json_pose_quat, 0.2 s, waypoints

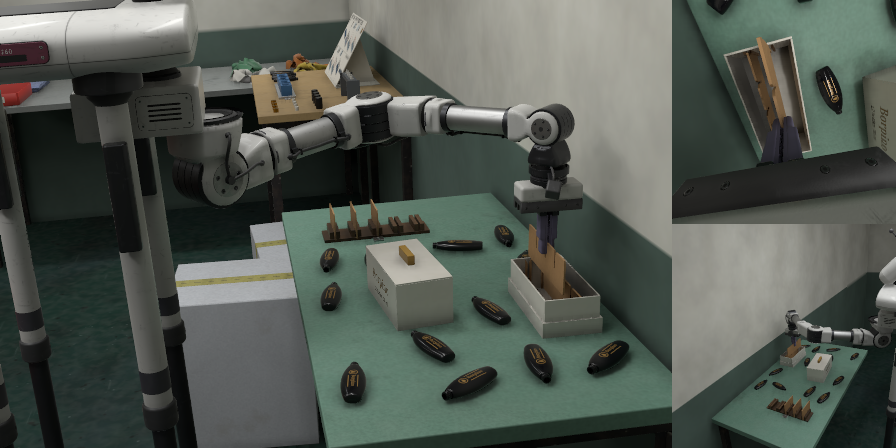R 826 -61 130, -1 0 -100, -100 2 1, 2. Base. Camera 305 -1492 708, 9 94 -33, 99 -12 -6
{"arm": {"position": [0.826, -0.061, 0.130], "rotation": [0.004, 0.700, -0.714, -0.006], "gripper": 0.002}, "base": [0.000, 0.000, 0.000]}

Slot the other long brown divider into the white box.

{"arm": {"position": [0.826, -0.061, 0.118], "rotation": [0.006, 0.700, -0.714, -0.007], "gripper": 0.000}}
